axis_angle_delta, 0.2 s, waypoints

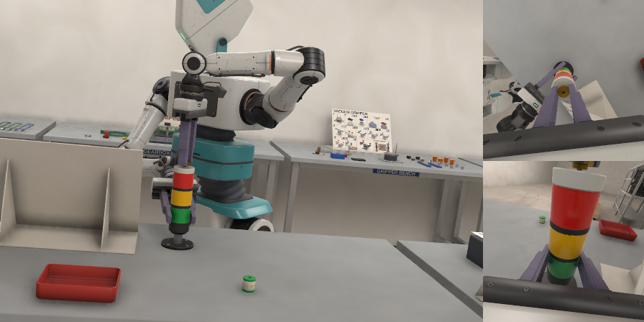R 424 279 84, 50 79 -34, 84 -54 0, 54. L 412 262 238, 0 0 -100, 91 42 0, 24. Base. Camera 1518 1425 514, -74 -65 -16, -67 74 11

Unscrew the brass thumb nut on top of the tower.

right position: -0.1 -0.1 0.0; rotation: -0.90 0.40 0.19 0.2; gripper: 4.4
left position: 0.0 0.0 0.2; rotation: -0.02 0.04 -1.00 0.1; gripper: 3.3
base: 0.0 0.0 0.0
